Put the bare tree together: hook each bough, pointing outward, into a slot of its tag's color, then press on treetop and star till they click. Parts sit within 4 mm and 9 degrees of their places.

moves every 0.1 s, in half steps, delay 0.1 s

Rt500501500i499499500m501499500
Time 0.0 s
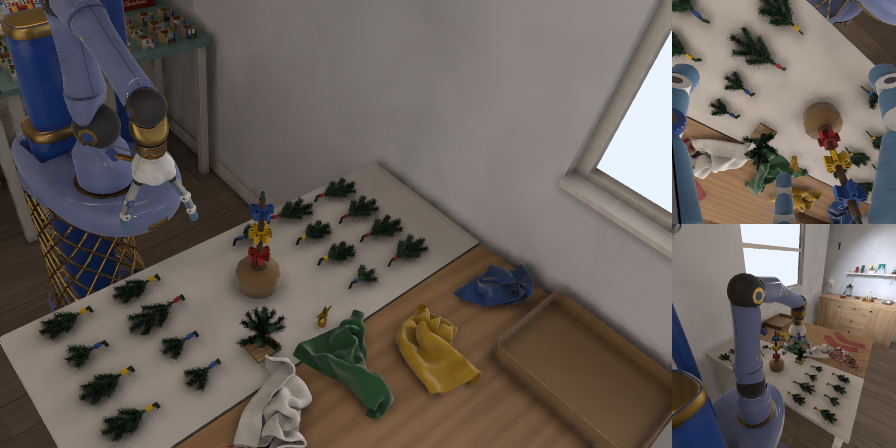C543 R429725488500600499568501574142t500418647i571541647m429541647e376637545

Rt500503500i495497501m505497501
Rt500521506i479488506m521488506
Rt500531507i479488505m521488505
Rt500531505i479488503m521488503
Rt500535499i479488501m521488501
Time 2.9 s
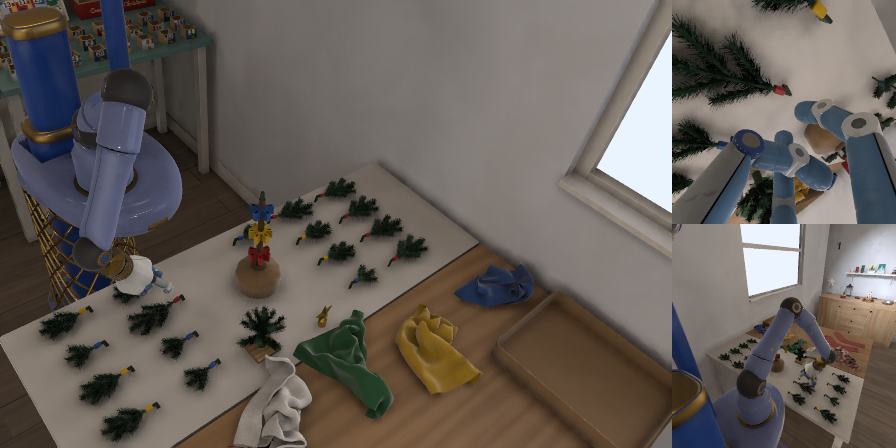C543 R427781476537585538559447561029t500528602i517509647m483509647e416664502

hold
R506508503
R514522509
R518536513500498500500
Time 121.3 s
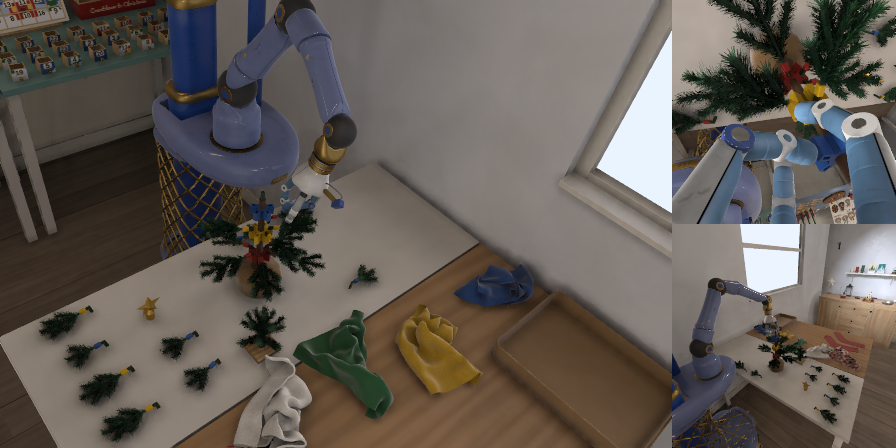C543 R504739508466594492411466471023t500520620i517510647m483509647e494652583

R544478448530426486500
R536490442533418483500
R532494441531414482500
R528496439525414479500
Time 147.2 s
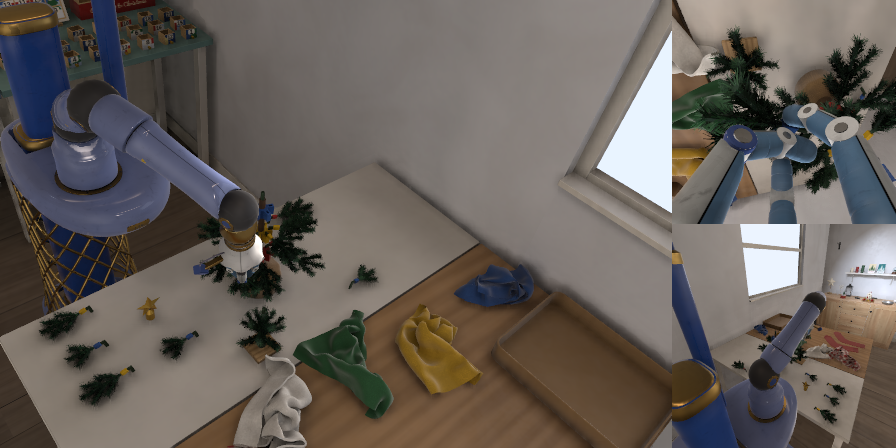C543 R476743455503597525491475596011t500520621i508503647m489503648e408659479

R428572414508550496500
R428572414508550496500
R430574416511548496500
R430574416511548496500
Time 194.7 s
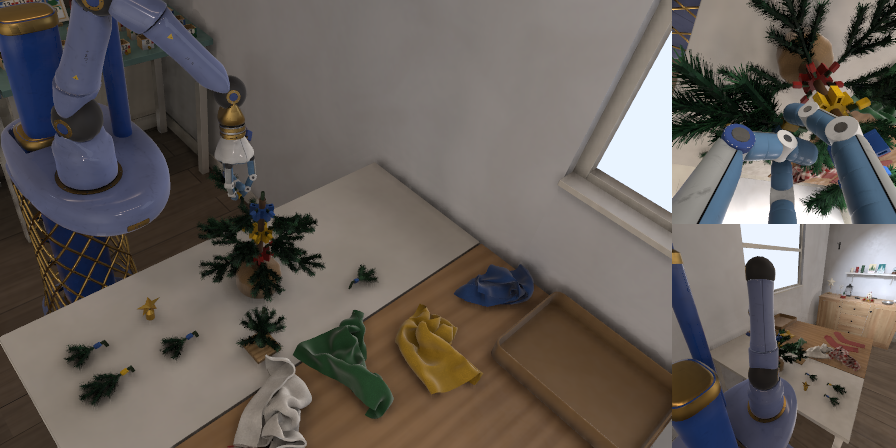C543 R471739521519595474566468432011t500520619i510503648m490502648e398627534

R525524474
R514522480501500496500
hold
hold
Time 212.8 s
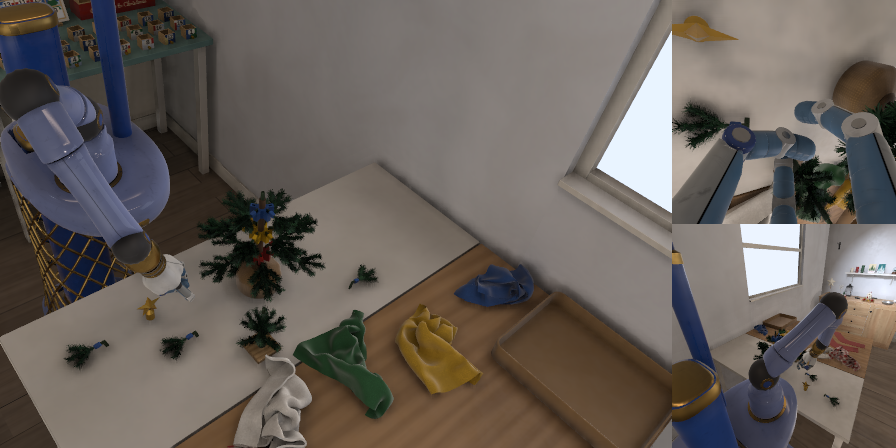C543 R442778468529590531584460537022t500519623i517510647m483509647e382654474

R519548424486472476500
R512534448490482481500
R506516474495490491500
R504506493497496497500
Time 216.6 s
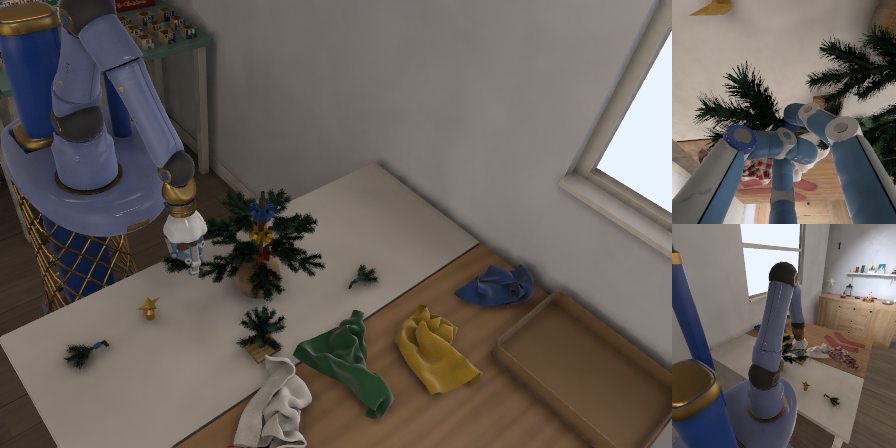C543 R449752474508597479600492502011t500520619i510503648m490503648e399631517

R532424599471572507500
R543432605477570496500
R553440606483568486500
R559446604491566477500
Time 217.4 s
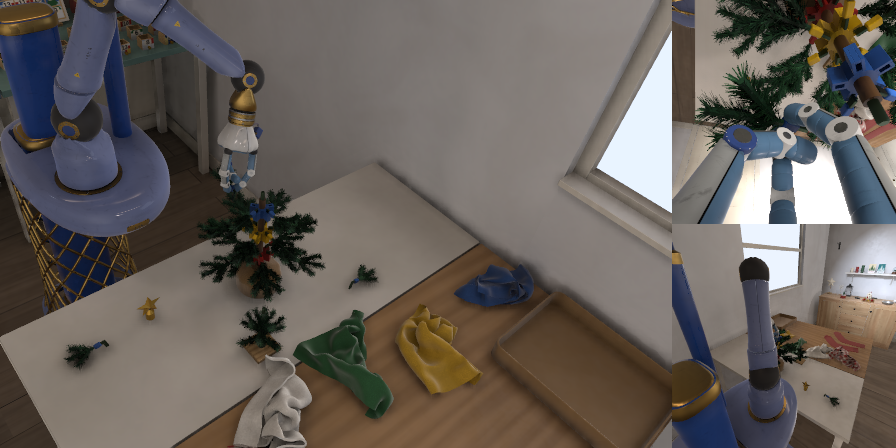C543 R468724514493593463553472420011t500520620i510503648m490503648e401628538

R563476550510550466500
R546498517508536478500
R529516487505520488500
R516528472502508494500
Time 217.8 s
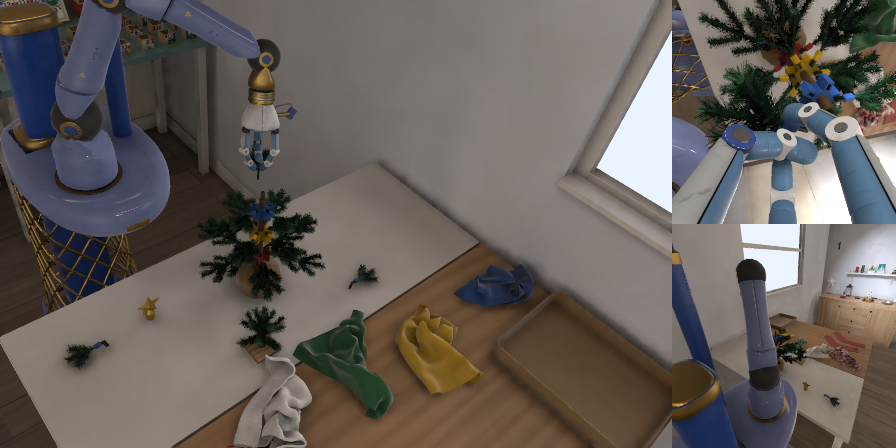C543 R481719525502595469514469406011t500520619i510503648m490503648e404630540

R506526474
R502512486
hold
hold
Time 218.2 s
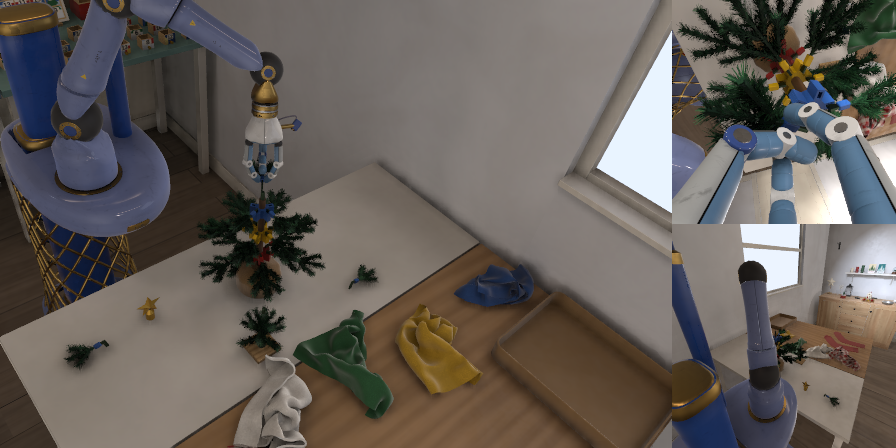C543 R483723521503595470510470405011t500520620i510503648m490503648e407631539

hold
R501508496499500502500
R500518490497502503500
R502520488
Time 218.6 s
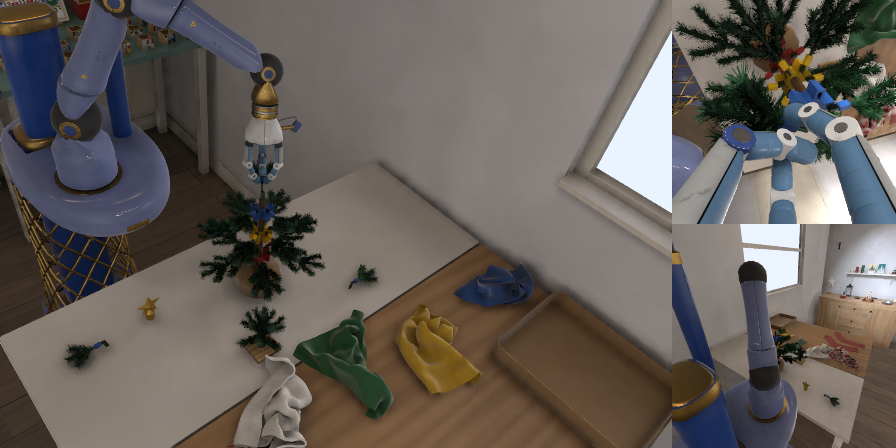C543 R483724520503595470510470405011t500520619i510503648m490503648e407631539

R502516488
R501512493
R500508497
R500508500
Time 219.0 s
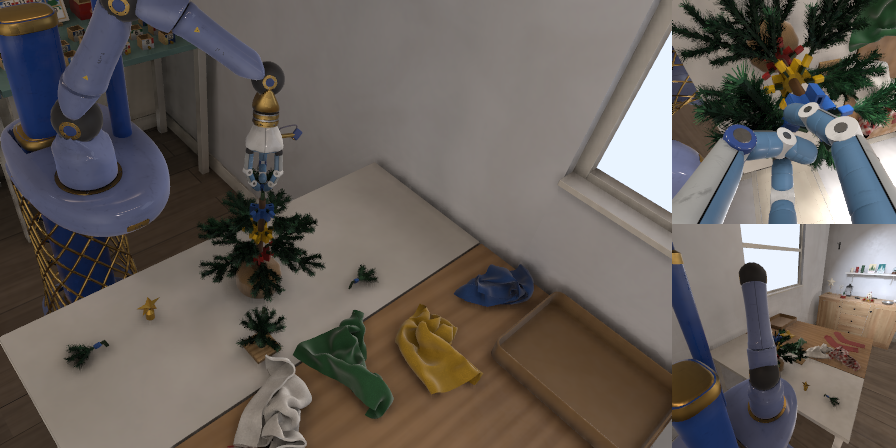C543 R484728518502595469510469405011t500520620i510503648m490503648e410632538

R500508500
hold
R500502497
hold
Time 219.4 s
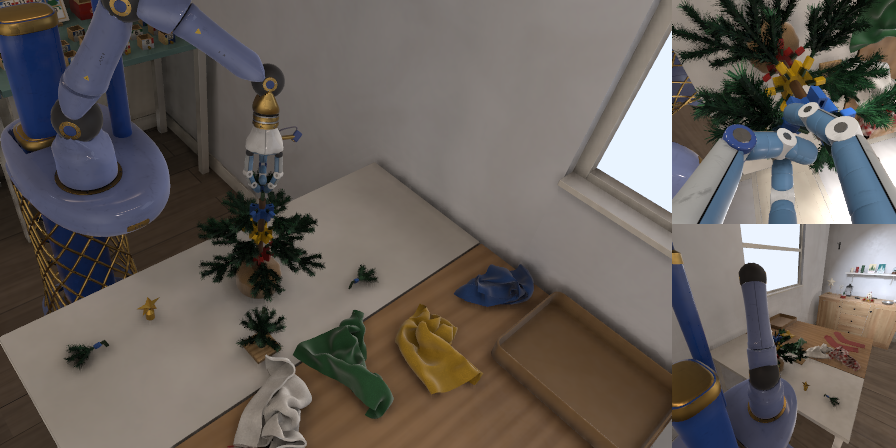C543 R484729518502595469510469405011t500520619i510503648m490503648e410632538

hold
R500502500504500501500
R501506496507500501500
R499510494508500499500
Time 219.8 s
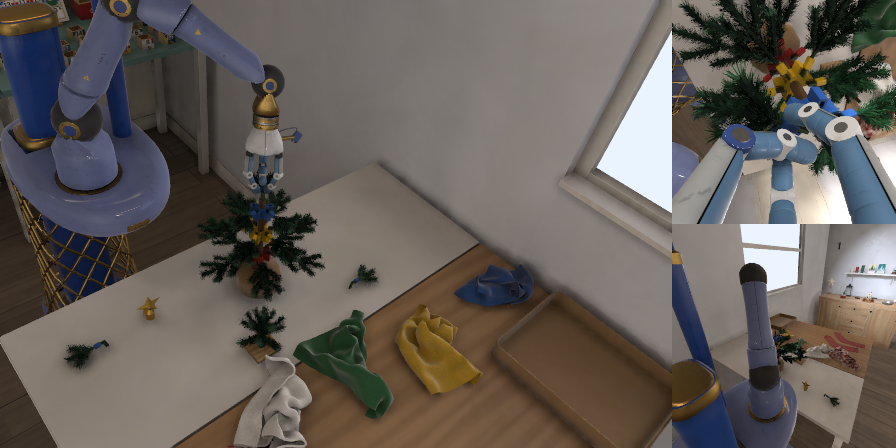C543 R484729518502596471510471405011t500520620i510503648m490503648e410632538

R500512497507500501500
R500510497504500501500
R501508498503500500500
hold
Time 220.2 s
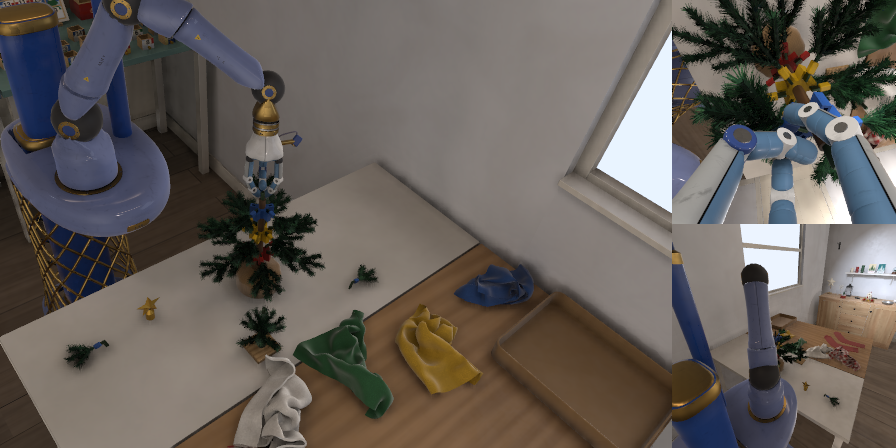C543 R484732517502597475510475404011t500520619i510503648m490503648e411633536

hold
hold
Rt500499503i509505500m491505500
hold
Ri509505499m491505499
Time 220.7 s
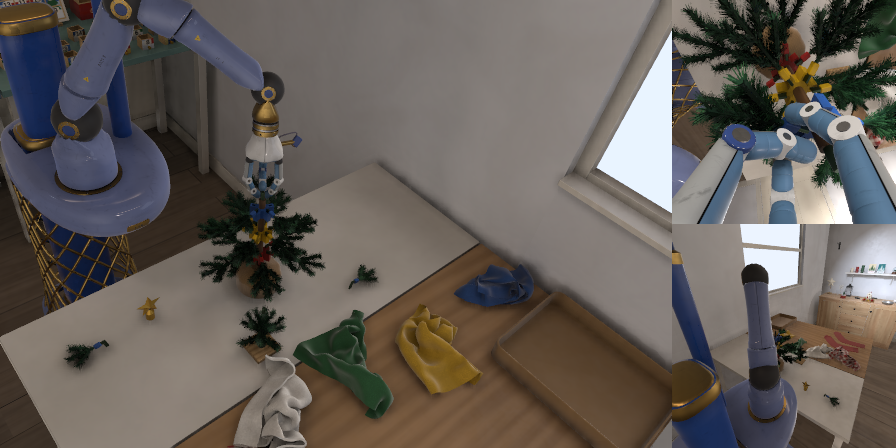C543 R484732517502597475510475404014t500519621i512504647m488505647e411633536

Rt500501498i506504500m494504500
Ri501502500m499502500
Ri499501500m502501500
Ri498501500
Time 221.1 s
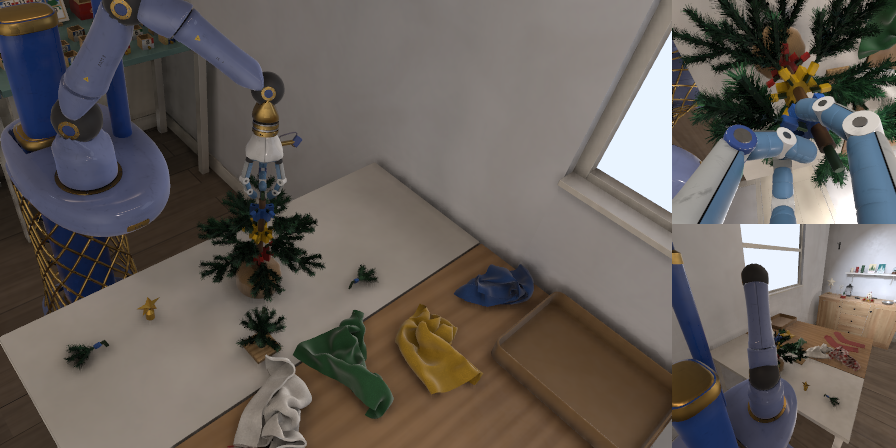C543 R484732517502597475510475404025t500520620i518509647m482509647e411633536

Rt500499501
Rt500499502
hold
Rt500500502
hold
R499500502499500502500
R498490506487500500500
R497478513476500498500
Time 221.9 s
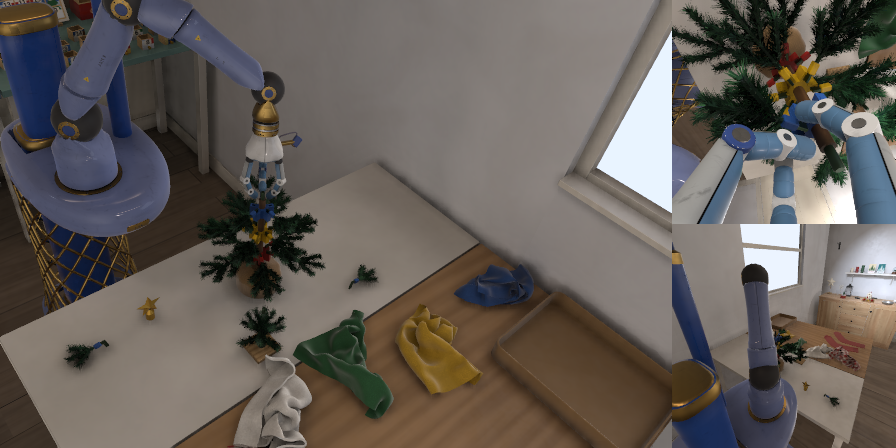C543 R484732517501597474510474404023t500519623i517510647m483509647e412633537

R496458530477500496500
R494446539486498498500
R484452528496494505500
R474470510505486512500
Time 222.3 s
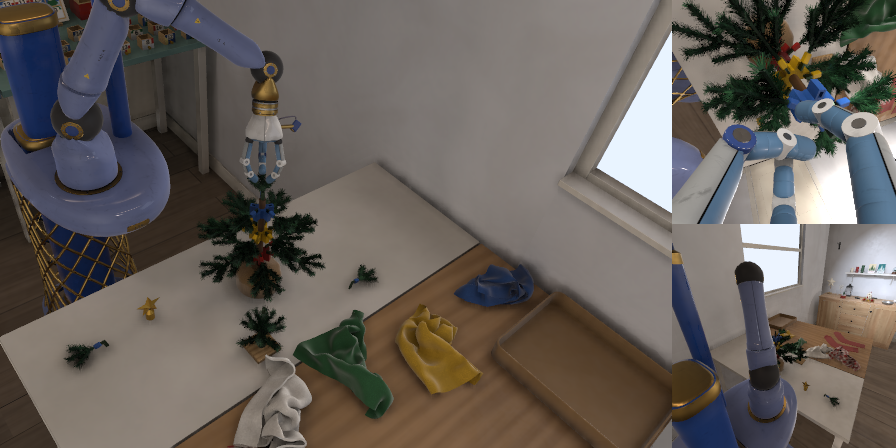C543 R483723523503592461511461408023t500520623i517510647m483509647e408631541

R458494478513474521500
R440514450518464528500
R429532428523458529500
R425542415527452530500
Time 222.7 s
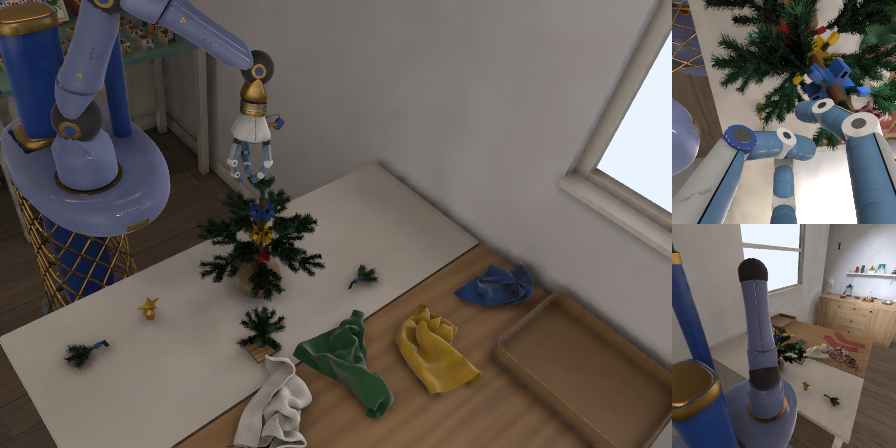C543 R472723517495595471535474410023t500519623i517510647m483509647e402629538

R423548411528450526500
R422550412529448519500
R421552414525448510500
R420554415524448502500
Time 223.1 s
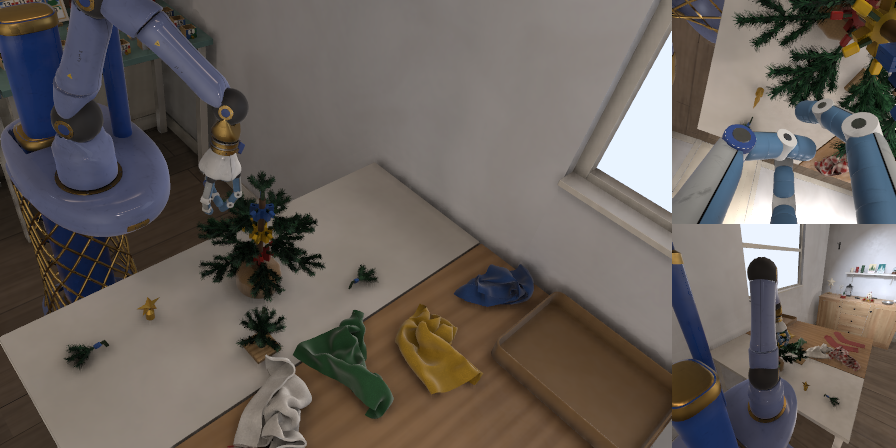C543 R453735496487598488572501431023t500520623i517510647m483509647e399628529

R419558420522450495500
R417562421520448488500
R418564424517448483500
R419566425514448480500
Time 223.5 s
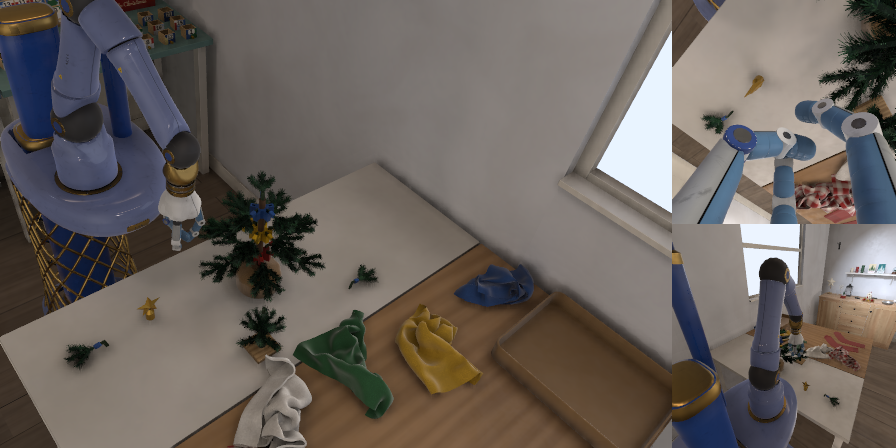C543 R438747482495600499591505458023t500519623i517510647m483509647e396629522

R418568427512448476500
R418570427510448472500
R418570427507448470500
R419572425506448468500
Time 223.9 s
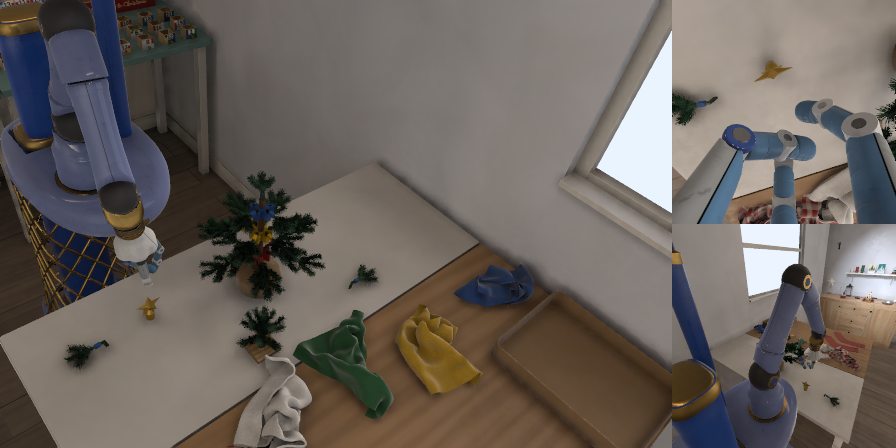C543 R419764465513598511599487499023t500519623i517510647m483509647e389635499

R419572425504448467500
R421574426502450463500
R423572431499452463500
R429566436497456463500
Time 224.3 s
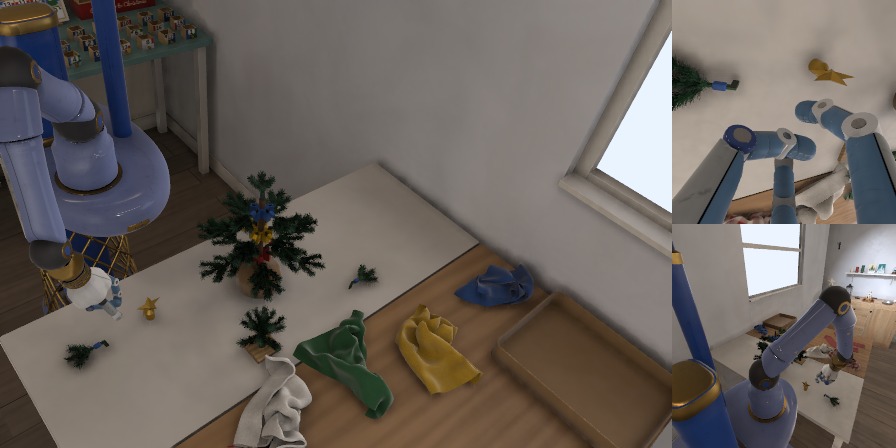C543 R402780450531592522587463533023t500520623i517510647m483509647e367652475

R446550450495466472500
R463534467497478482500
R483518483498490490500
hold
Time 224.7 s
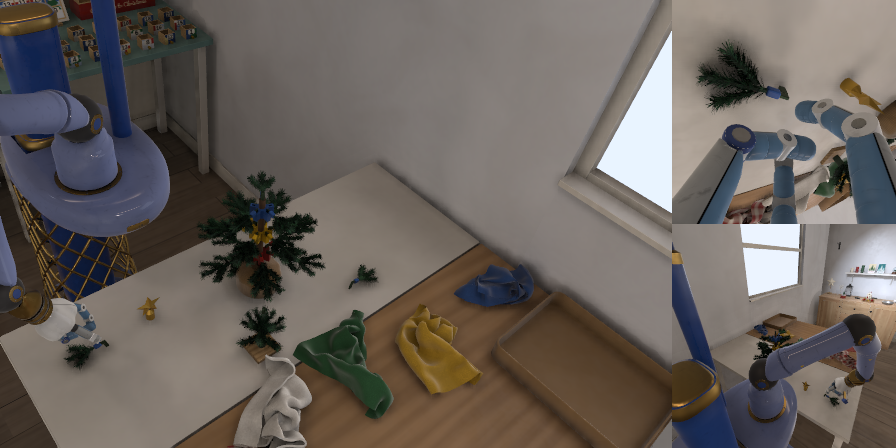C543 R394788442541587527573451548023t500519623i517510647m483509647e354666468

hold
R500498500499500502500
R500502500
R503514503500498500500
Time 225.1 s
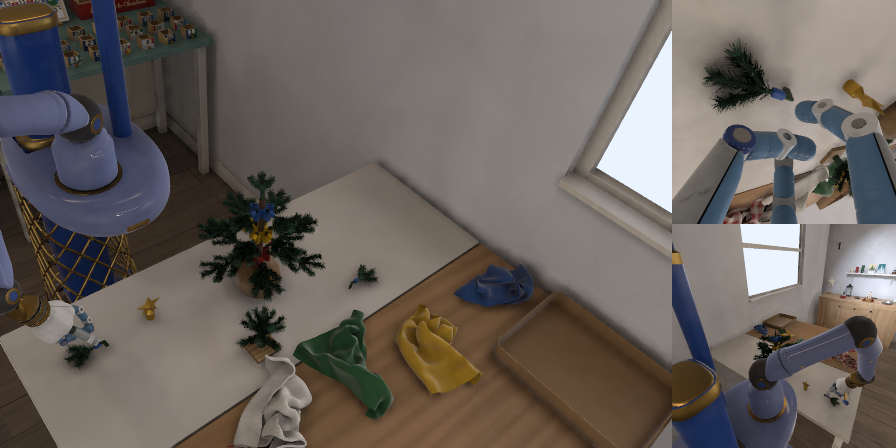C543 R394788442541587527573451548023t500520623i517510647m483509647e354665468

R506526505500494500500
R507538504500494500500
R506542502500496500500
R503540503
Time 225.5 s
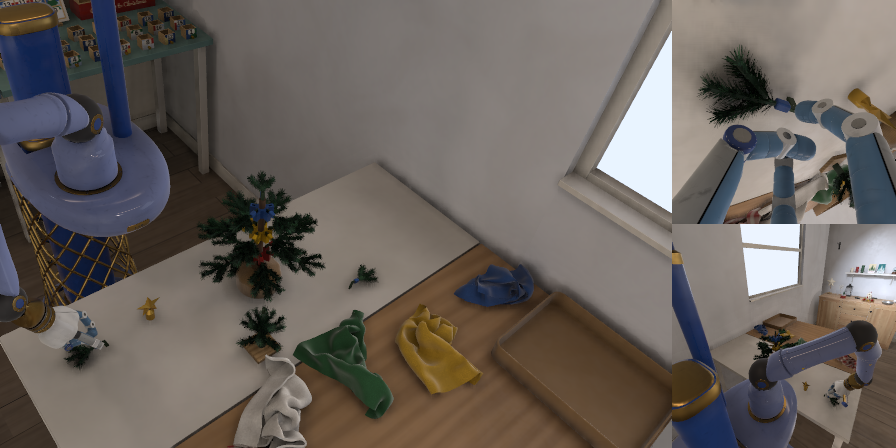C543 R395795443540587529571451551023t500519623i517510647m483509647e354671465

R502530501
R500518500
hold
R500500500
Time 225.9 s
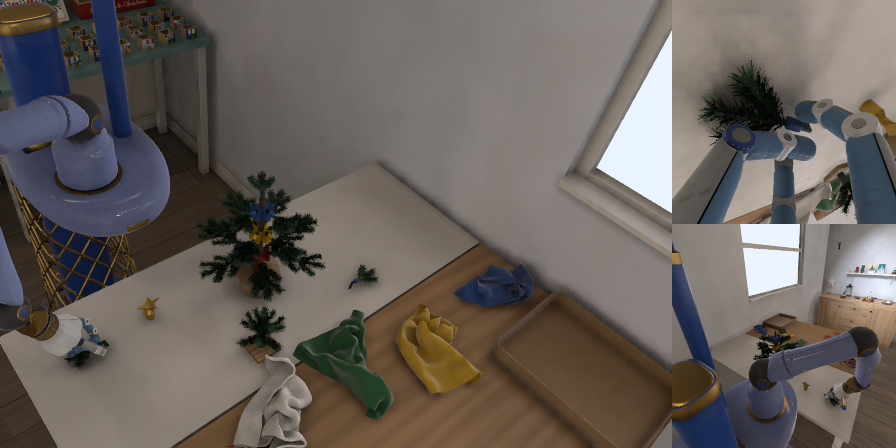C543 R395800443540587529571451551023t500520623i517510647m483509647e354675463

hold
Ri491495500m508496500
Rm509495500
Ri491495499m508495499
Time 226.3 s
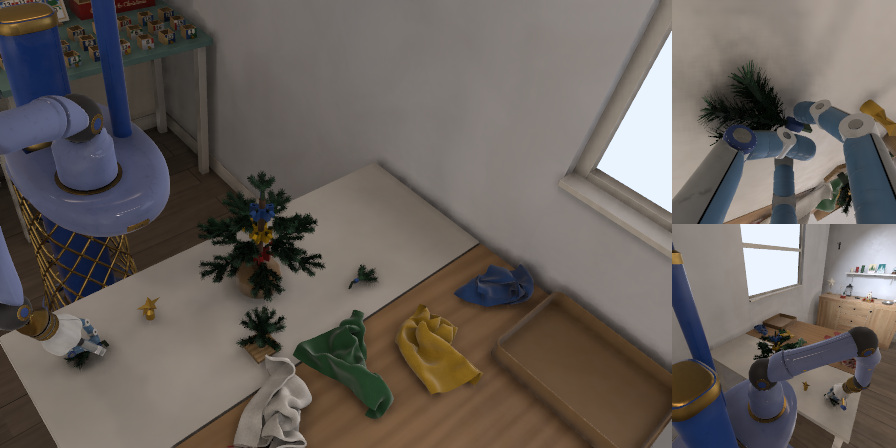C543 R395799443540587528571451551015t500519623i512507648m488507647e354675463

Ri494497499m506497499
Ri491495497m509495498
Ri488494495m512494496
Ri485494493m515494494
Rt500500499i483494491m517494491
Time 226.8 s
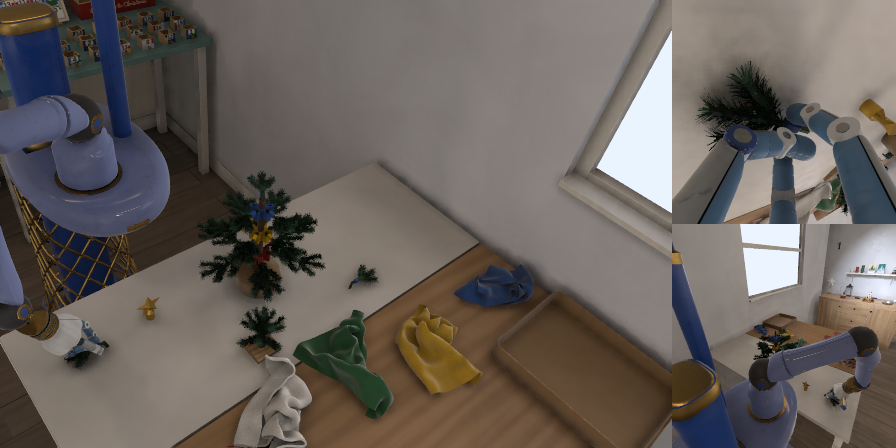C543 R395799443540587529571451551012t500519623i510504648m490504649e354675463

Rt500500498i481495489m518495490
Ri480496489m517497491
hold
hold
R500482500
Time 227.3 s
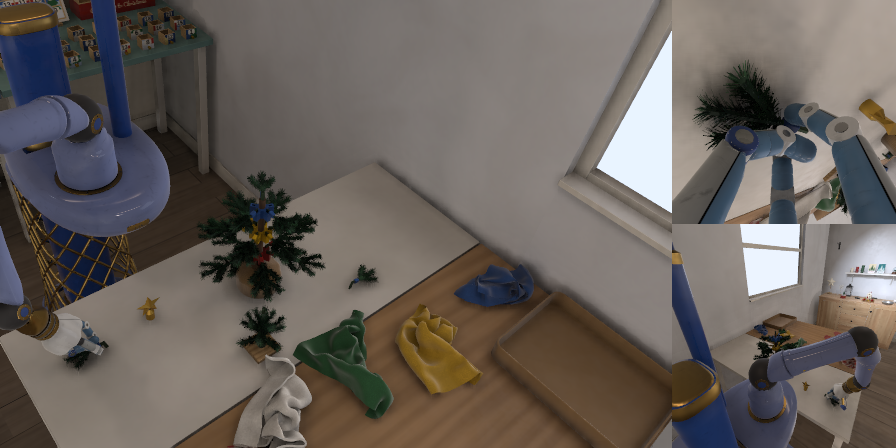C543 R395799443540587529571451551011t500519621i510503648m490503648e354675463

R500458500e508464515
R500426500499508504500
R497400500498518509500
R497380500498528512500
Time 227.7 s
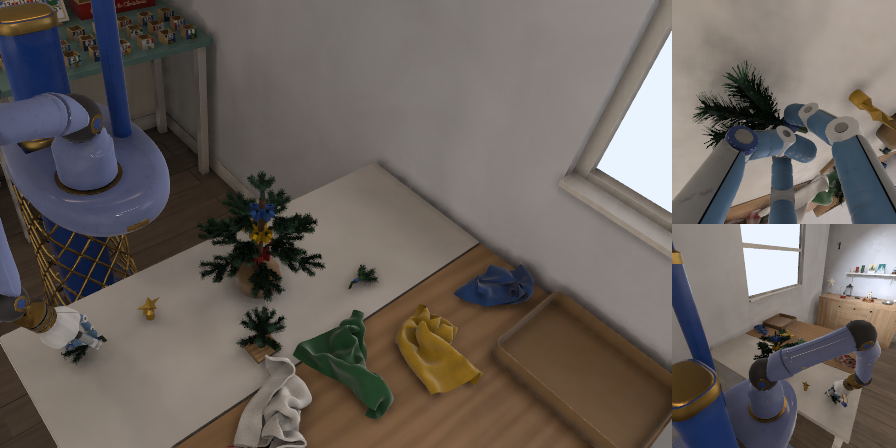C543 R395791443539588527573452549011t500519621i509503648m490503648e356667467

R497370500500536513500
R497366500498542514500
R497368500498544514500
R497368500498546512500
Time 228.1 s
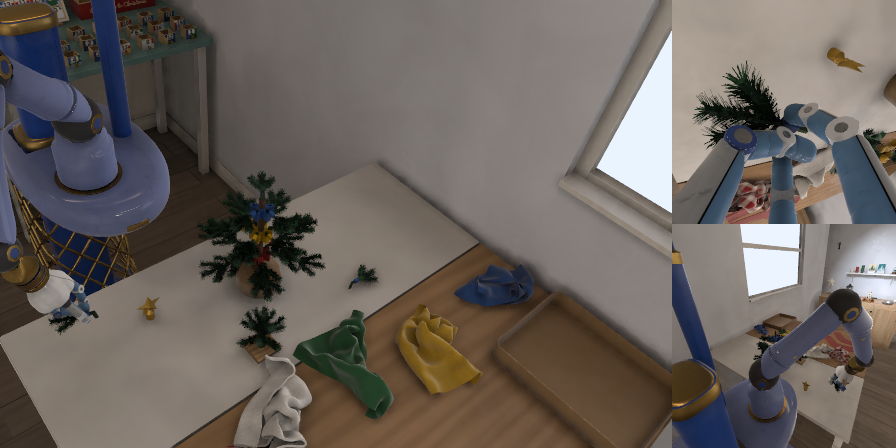C543 R394764443536592515587461530011t500519621i509503648m490503648e361644485

R496366499497548510500
R497368500498548509500
R497378500498546506500
R498406499497536503500
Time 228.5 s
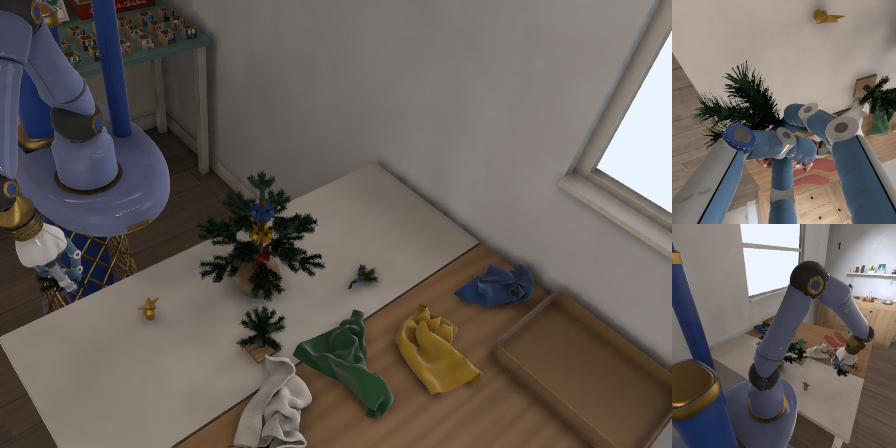C543 R394736443531595501595469499011t500519621i509503648m490503648e369629508

R498436499499524502500
R498468499
R498488499500504500500
hold
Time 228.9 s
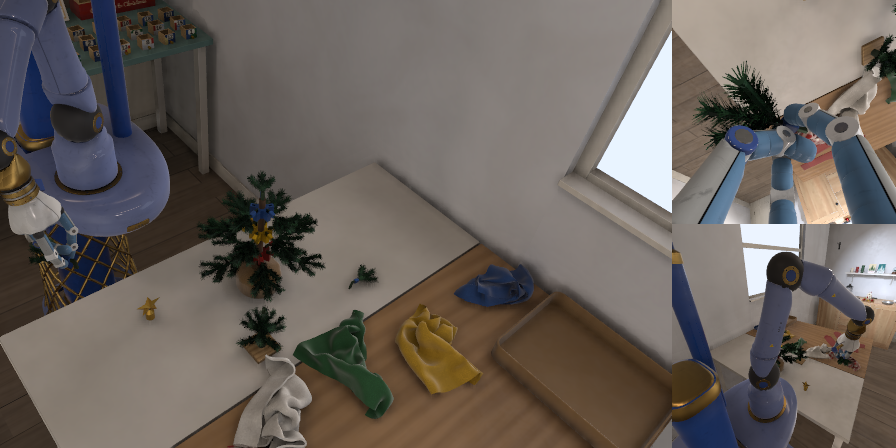C543 R393721443529595493594470482011t500519621i509503648m490503648e372626520

hold
hold
B500503500
B500509500
B500516500
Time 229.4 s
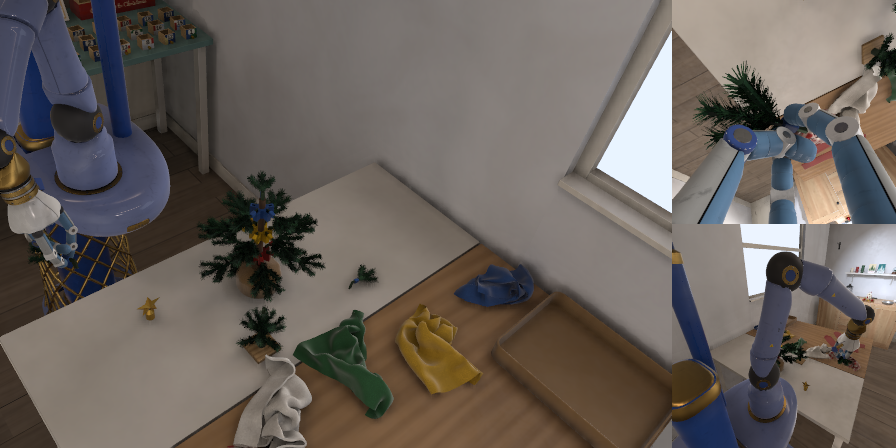C543 R393721442529595493594470481011t500519621i509503648m490503648e372626520

B500521500
B500527500
B500533500
B500539500
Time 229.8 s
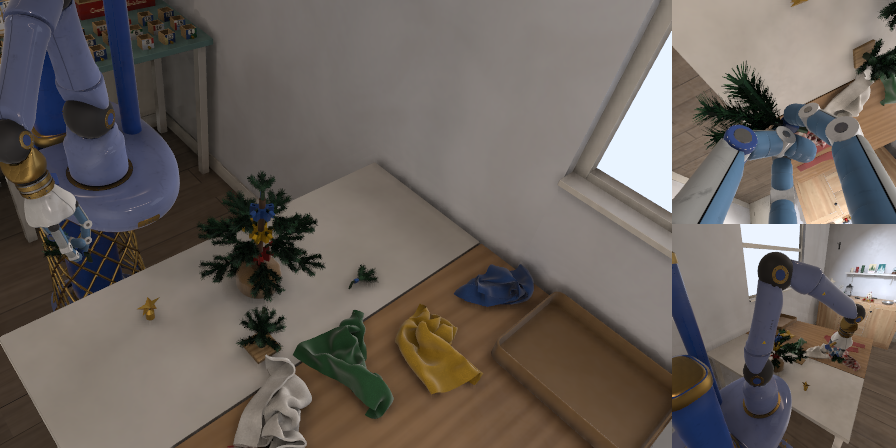C543 R401721449529595493594470481010t500519621i509503648m490503648e381626528

B500543500
B500547500
B500550500
B500553499
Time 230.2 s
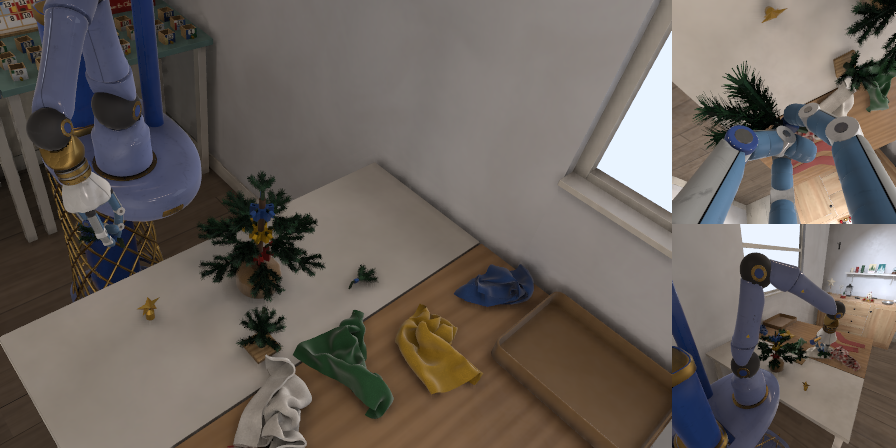C543 R415721462529595493594470481011t500519621i509503648m490503648e396626541

B500555499
B500556500
B500556500
B500555500
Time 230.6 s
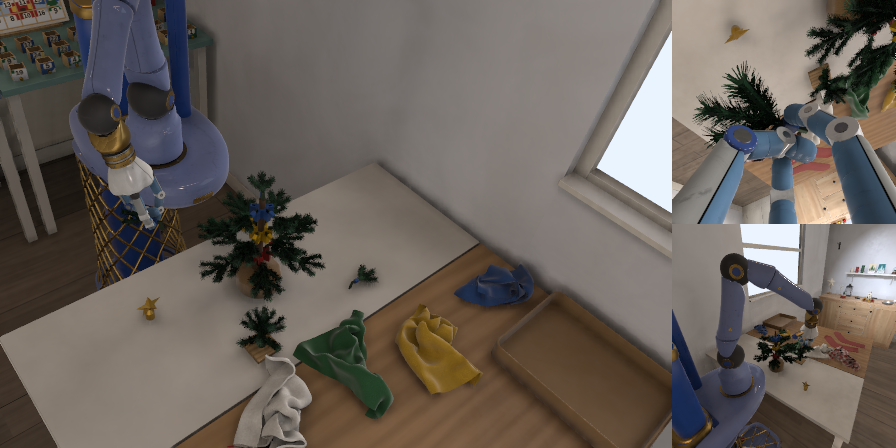C543 R430721475529595493594470481011t500519621i509503648m490503648e409626553

B500555500
B500551500
B500549500
B499546500
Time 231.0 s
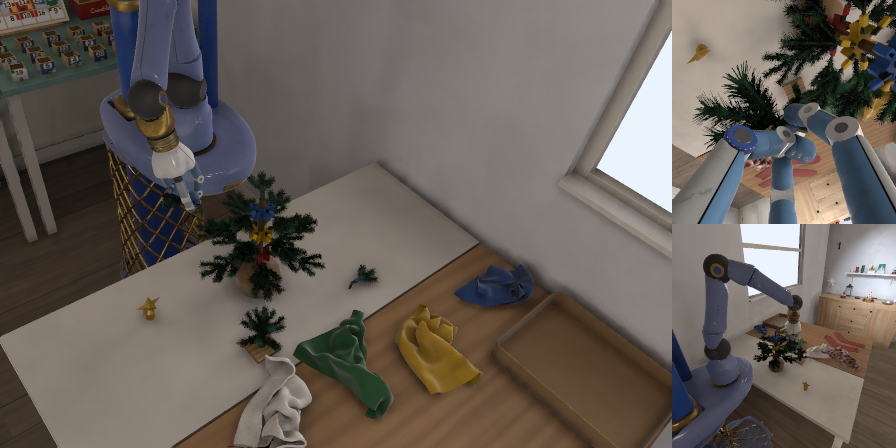C543 R448721491529595493594470481010t500519621i509503648m490503648e426626568

B499541500
R498500499 B500536500
B500531500
B500526500
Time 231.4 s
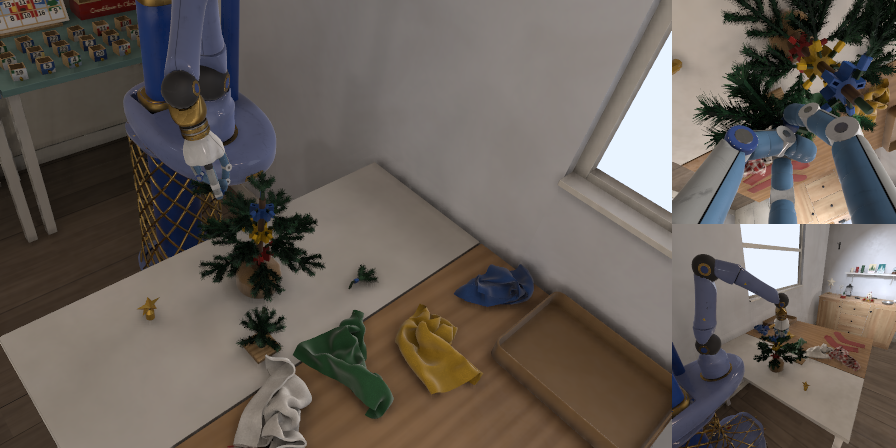C543 R461721502529595493594470481011t500519621i509503648m490503648e439626580

B500520500
B500512500
B500506500
hold
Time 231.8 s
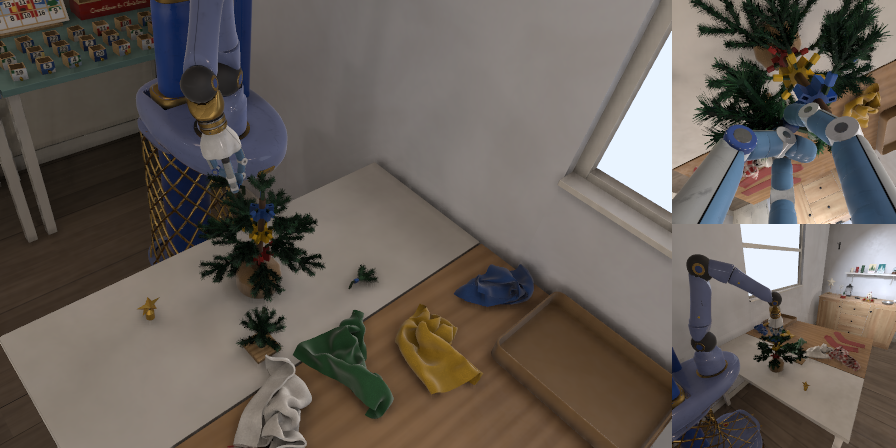C543 R467721508529595493594470481011t500519621i509503648m490503648e446626586

hold
R492492506
R488488511
R502502507
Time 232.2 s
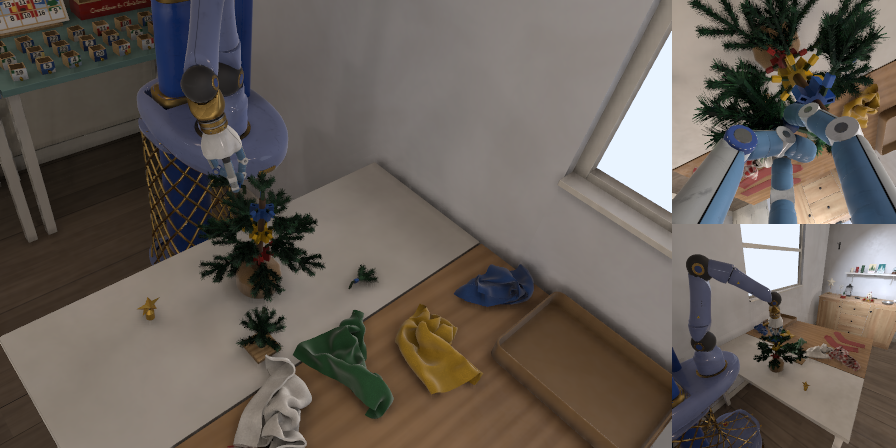C543 R467721509529595493594470481010t500519621i509503648m490503648e446626587

R518518500502500501500
R518516497
hold
hold
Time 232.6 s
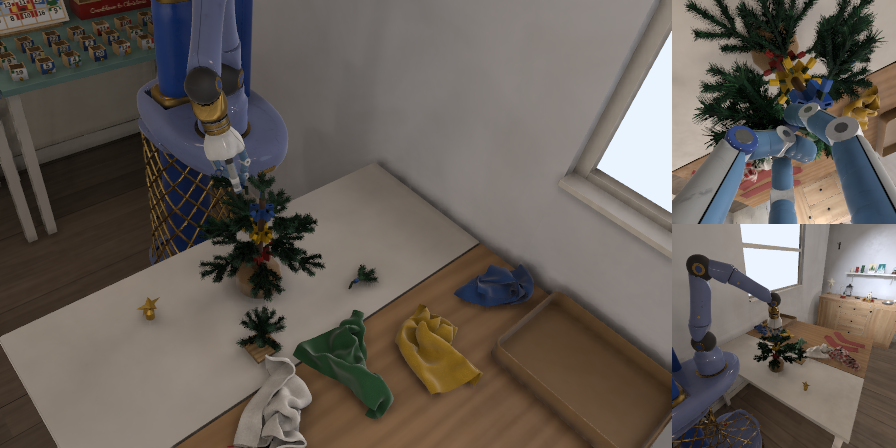C543 R469722509529596493594471481011t500519621i509503648m490503648e447626586

hold
R508514496496498499500
R517528496494498498500
R517526496
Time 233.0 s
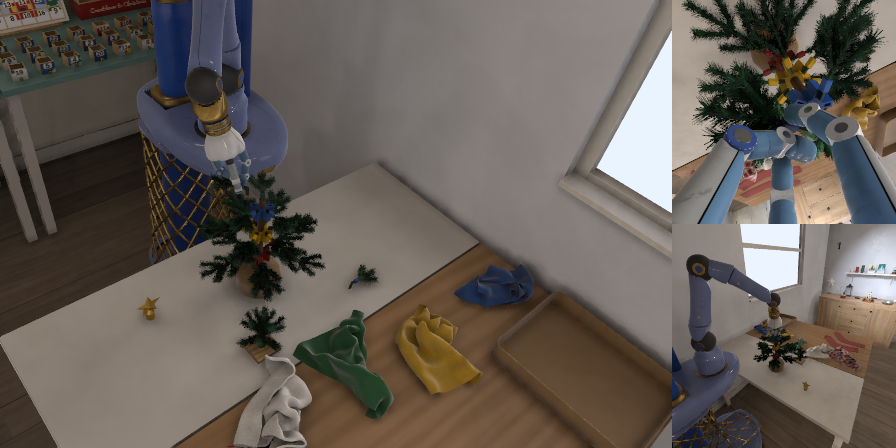C543 R470724509529595492594470482011t500519621i509503648m490503648e447626585

R510518498
R506512499
R503510500
R501508498
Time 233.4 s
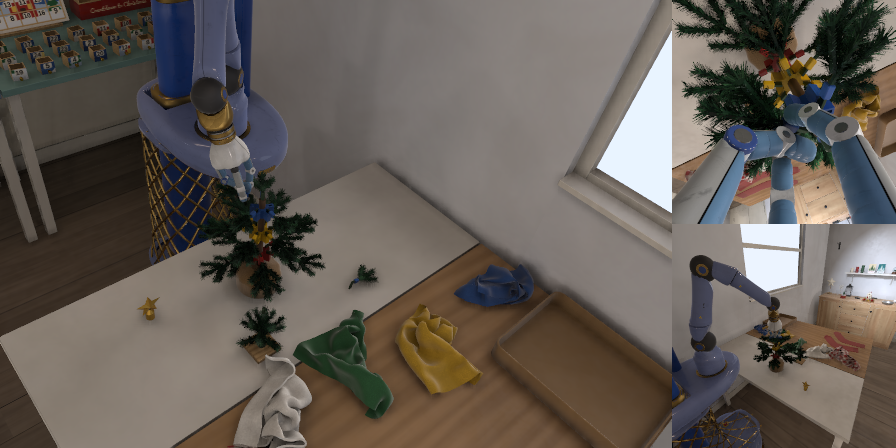C543 R472728509530595491594469482010t500519621i509503648m490503648e447627583

R500508500499500502500
hold
hold
hold
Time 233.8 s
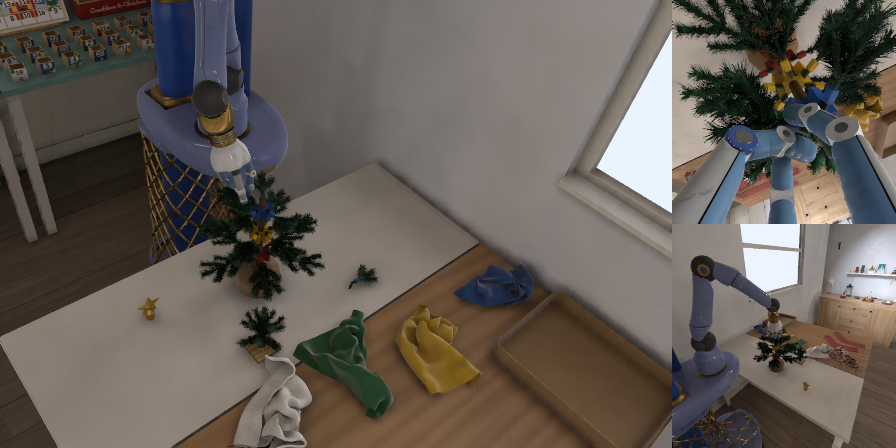C543 R472730508529595491594470483011t500519621i509503648m490503648e447627583

R500502500500500503500
R503504500
hold
hold
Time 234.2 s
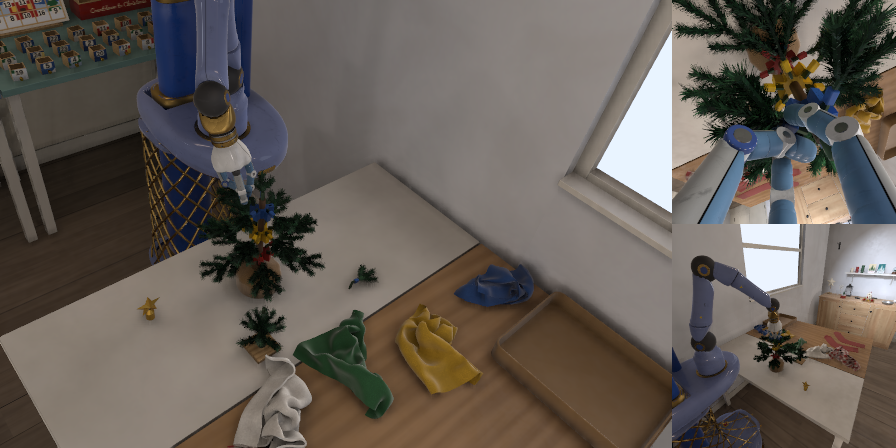C543 R473730508528596491594471483011t500519621i509503648m490503648e447627582

hold
R500502500500500503500
R501504498502500504500
R503506500502500507500
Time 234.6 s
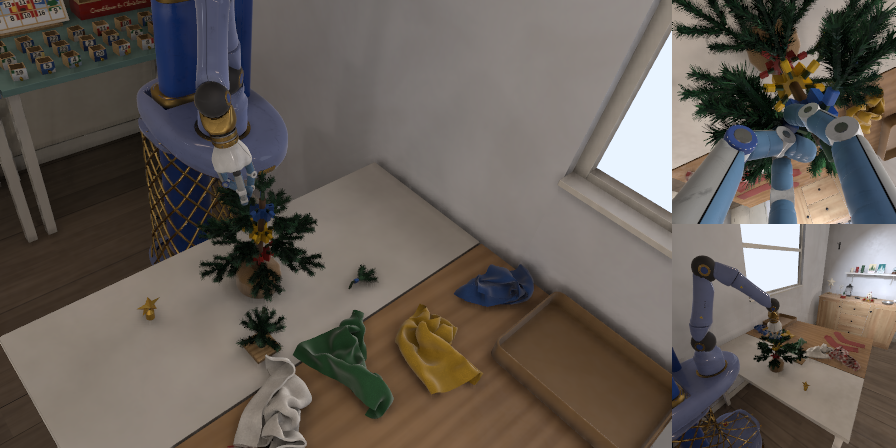C543 R473730508527596491594471483010t500519621i509503648m490503648e447627582

R503510500502500507500
R503510500501500506500
R501508498
R500504500
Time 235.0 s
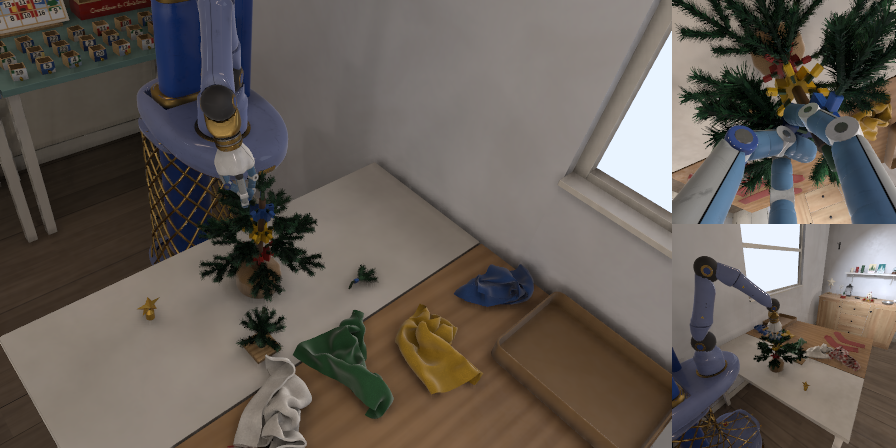C543 R473733508523597492595476482011t500519621i509503648m490503648e448627580

hold
hold
Rt500500499i508504500m492504500
Ri509505499m491505499
